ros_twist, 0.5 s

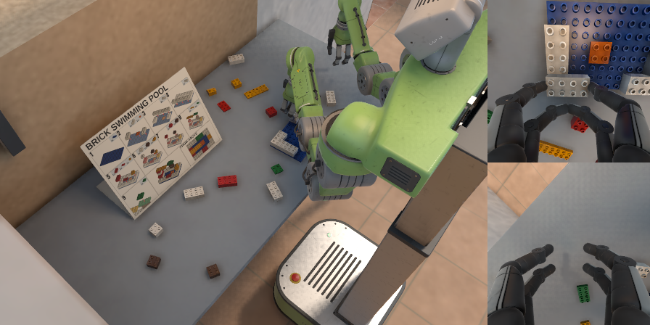R 473 -503 70, 0 0 -100, -77 63 0, 45, tips 18 -31 147, 18 30 147, -18 31 147, -18 -31 147. L 452 -185 36, 0 0 -100, -10 100 0, 56, tips 19 34 146, 18 -38 146, -18 -5 139, -18 4 139. Base. Camera -89 746 1249, 36 -43 -82, -77 -64 0

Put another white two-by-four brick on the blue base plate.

right_twist: {linear: {x: 0.000, y: 0.000, z: 0.000}, angular: {x: 0.00, y: 0.00, z: 0.00}}
right_gripper: {position: 0.045}
right_thumb: {thumb_x: 0.000, thumb_y: 0.000, thumb_z: 0.000}
right_index: {index_x: 0.000, index_y: 0.000, index_z: 0.000}
right_middle: {middle_x: 0.000, middle_y: 0.000, middle_z: 0.000}
right_ring: {ring_x: 0.000, ring_y: 0.000, ring_z: 0.000}
left_twist: {linear: {x: -0.001, y: -0.001, z: -0.005}, angular: {x: 0.00, y: 0.00, z: -0.02}}
left_gripper: {position: 0.041}
left_thumb: {thumb_x: 0.000, thumb_y: 0.000, thumb_z: 0.000}
left_index: {index_x: 0.000, index_y: 0.000, index_z: 0.000}
left_middle: {middle_x: 0.000, middle_y: 0.000, middle_z: 0.000}
left_ring: {ring_x: 0.000, ring_y: 0.000, ring_z: 0.000}
cmd_vel: {linear: {x: 0.000, y: 0.000}, angular: {z: 0.000}}
